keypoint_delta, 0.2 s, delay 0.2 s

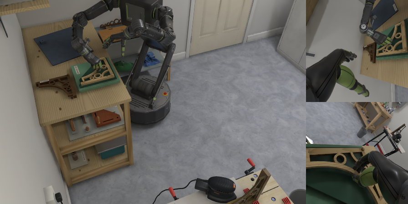R -394 1303 1634, 1 100 -2, 93 -2 -36, 6, tips 15 37 123, 23 58 125, 5 58 125, -10 41 59, -20 39 54. L -223 1009 1440, -32 91 -28, 85 14 -51, 96, tips 15 12 123, 21 -106 124, 4 -106 125, -13 -107 122, -28 -104 102. Base. Camera 1370, 0 71 71, 100 0 0

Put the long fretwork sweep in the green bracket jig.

R499503499506501499495501503t501518493i498490496m500491496r500500500l501500500 L500500500500500500500500500 B500500500
